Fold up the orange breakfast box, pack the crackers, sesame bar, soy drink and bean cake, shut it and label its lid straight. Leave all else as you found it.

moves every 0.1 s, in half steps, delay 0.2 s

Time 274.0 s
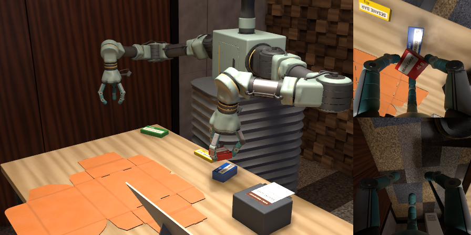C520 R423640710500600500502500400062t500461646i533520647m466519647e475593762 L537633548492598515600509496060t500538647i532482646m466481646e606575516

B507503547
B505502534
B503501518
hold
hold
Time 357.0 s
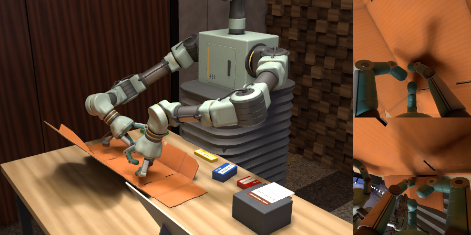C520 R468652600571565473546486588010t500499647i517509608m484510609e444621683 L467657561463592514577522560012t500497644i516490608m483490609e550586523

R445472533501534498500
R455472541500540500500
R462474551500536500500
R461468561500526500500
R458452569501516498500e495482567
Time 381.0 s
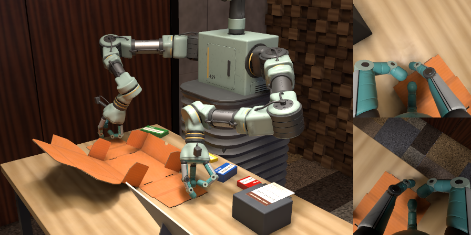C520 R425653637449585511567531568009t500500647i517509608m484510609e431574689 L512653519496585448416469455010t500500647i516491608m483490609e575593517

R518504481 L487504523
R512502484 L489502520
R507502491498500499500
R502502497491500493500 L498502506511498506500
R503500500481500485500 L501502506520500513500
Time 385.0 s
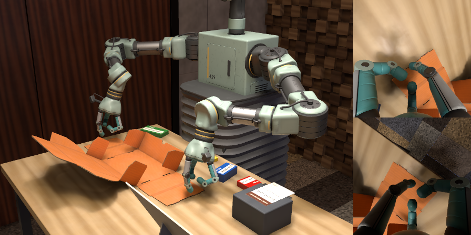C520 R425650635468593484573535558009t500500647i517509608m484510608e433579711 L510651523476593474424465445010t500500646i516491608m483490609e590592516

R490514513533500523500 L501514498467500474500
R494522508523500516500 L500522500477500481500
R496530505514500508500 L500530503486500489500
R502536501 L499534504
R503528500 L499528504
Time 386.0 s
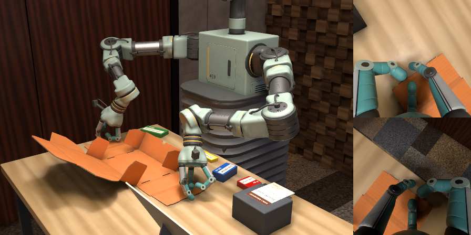C520 R422657638448585510566532568010t500500646i517509608m484510608e431577692 L511657522496585447417468455010t500500646i516491608m483490609e572595518

Lt500501502
L494508513
Lt500502502
Rt500498502 Lt500503502
hold
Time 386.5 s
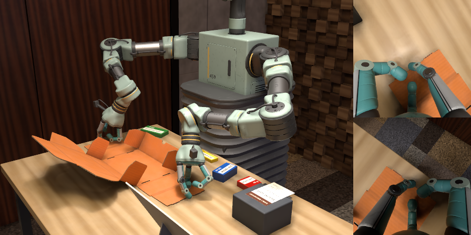C520 R424657636450586509566532567010t500501646i517509608m484510608e431578690 L508657524495585448418467454011t500498646i516491608m483490609e570595518

hold
R504510501489498488500t500497501 L501510506515500507500t500504502
R503510502477498481500 L500510503526500516500
R502510504467500474500 L502510501535502523500
R502508504464500471500t500497502 L502510501537502527500
R502508501462500470500 L500510503539502528500t500504502
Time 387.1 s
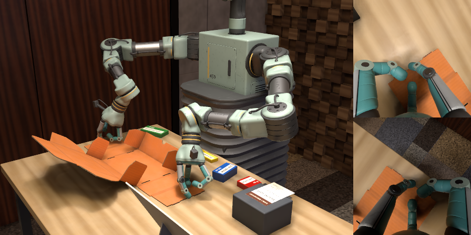C520 R424657636452588505568533566010t500501646i517509608m484510608e431578694 L508657525493588452419467452011t500499646i516491608m483490609e573595518

R502508501462498470500 L500508503539502528500t500505502
R502508501462498470500 L499508504540502530500
R503506500462498470500 L499508504540502530500
R504506501462498470500 L498506506540502530500
R506506499462498470500 L498504506539502531500t500504503
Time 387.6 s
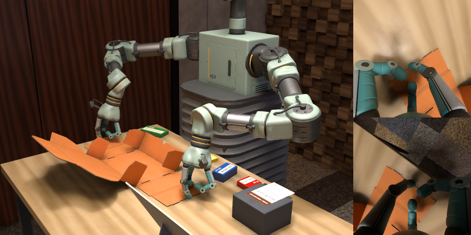C520 R423657636467593485574535558009t500500646i517509608m484510608e434584713 L509657524478593472424466445010t500499646i516491608m483490609e589596517

R506506499462498470500 L498504506539502531500
R505504497462498470500t500498502 L497504508538502530500
R507504495472498478500 L495504509528502522500
Rt500498502 Lt500505503
hold
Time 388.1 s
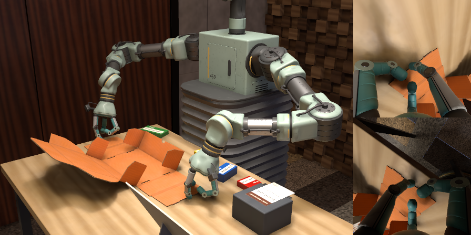C520 R423657637487591461580533549010t500500647i517509608m484510608e439587728 L509657523459591497431467436010t500500646i516491608m483490609e603596518

hold
hold
Lt500505504
hold
R510498490 L492498514
R510492490 L490492513
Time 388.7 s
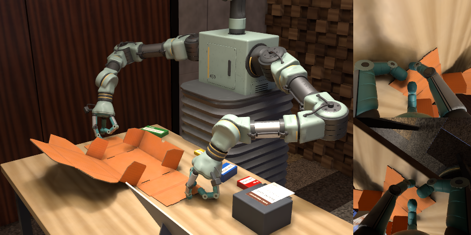C520 R423657637491589455582532547009t500500647i517509608m484510608e441588731 L510657523454589502433467434010t500500646i516491608m483490609e606595518

R510486490 L490486513
R510478487 L489480514t500505502
R512472489t500499501 L492474517t500504502
R514468488 L492468519t500502501
R517466485 L488464521t500501500
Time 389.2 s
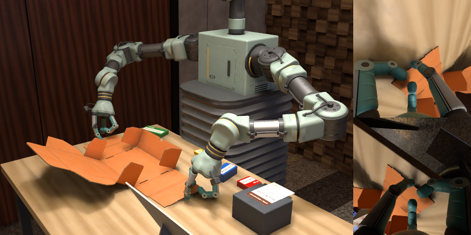C520 R423655637491589455582532547010t500498648i517509608m484510608e441587731 L509655523455589503433467434013t500505650i516491608m483490609e606595518

R517464482 L485462522t500498499
R515470481 L485470522505504504500t500497498
Rt500500499 Lt500496498
Lt500496498
Rt500501499 Lt500495497
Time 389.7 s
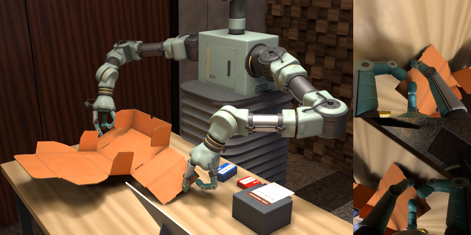C520 R424650635492589455582532547011t500498649i517509608m484510608e440586731 L508650525454589504432468434013t500505649i516491608m483491608e605593518

Rt500502499 Lt500495497
R504494498 Lt500496497
hold
Rt500501499m500499500 Lm501500500
hold
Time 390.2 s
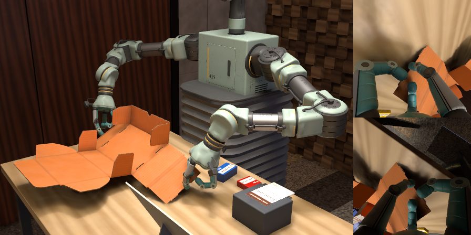C520 R425649635492589455582531547009t500500647i517509608m484510608e440585731 L508649525454588504432468434011t500498646i516491608m483490608e605593518

R503496500 L501498506
R502502501 L503504502t500501501
R499508504 L503510500
R498514506m500501500 L505514497t500502501m499500500
R497516508e500502500 L505516494t500502501
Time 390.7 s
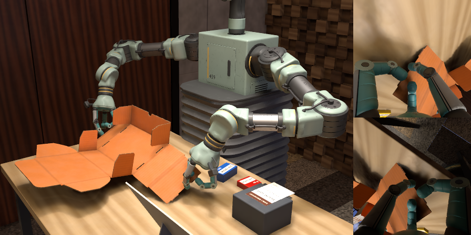C520 R425650635492589455582531548010t500501646i517509608m484509608e440585731 L508650525453588505432468434010t500498645i516491608m484491608e605593518

R498516506t500499501 L507516495t500502502
R497514508 L507516495t500502502
R496514505 L505514497
R498512506 L504514495
R499512504 L502512497
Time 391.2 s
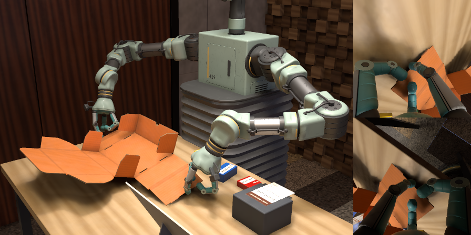C520 R423653636492589454582532548009t500500647i517509608m484510608e441586731 L509653524453588505432468434010t500500647i516491608m483491608e606594518

R499510504 L504510498
R498508506 L505508497t500501500
R497504508499500502500 L507506495500500500500
R495500509503500505500 L508502493495500496500
R493496512511500509500 L509496492489500491500t500500499
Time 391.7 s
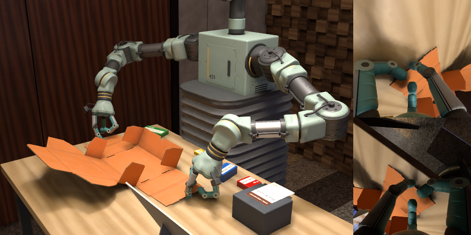C520 R423656637492589454582532548009t500500647i517509608m484510608e441587732 L509656523453588505432468434010t500501647i516491608m483491608e607595519

R494492511522500517500 L509492492478500483500t500499499
R497490508533500523500 L507490495467500477500
R500488503538500530500 L502488497461500472500
R500488500541500532500 L500488500457500471500
R502488497539500534500 L499488502455500469500
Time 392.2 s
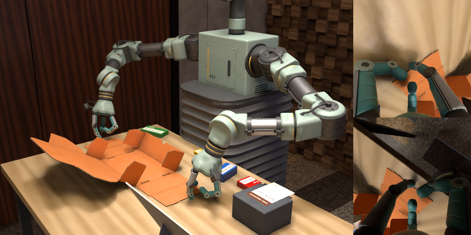C520 R421656639484592465579533552009t500500647i517509608m484510608e440586729 L511656521462592494429467438010t500500646i516491608m483491608e604595518

R502488497542500534500 L499488504457498468500
R504488495542502534500e471468395 L496490505457498468500
R504490495540502530500e475468396 L496490505461500469500
R502492497528502522500e484476421 L498492503472500478500
R503494500e492486453 L499492502483500486500
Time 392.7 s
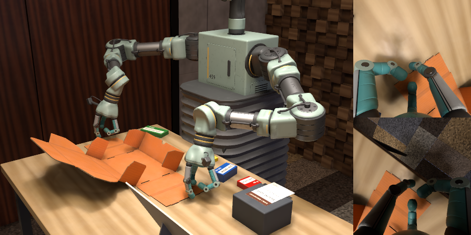C520 R421654640464593491571534561009t500500647i517509608m484510608e434582715 L511655521481593468422466447010t500500646i516491608m483491608e590595516

R502494501508500506500
R503496502
hold
L502498501
hold
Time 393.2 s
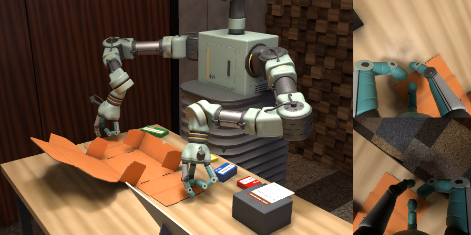C520 R421654640457590500569533564009t500500647i517509608m484510608e432578705 L511654521488590459419467451010t500500646i516491608m483491608e582594516

hold
hold
R503498500
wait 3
L496494505502498501500
L475472521509492502500
L451448543516484502500
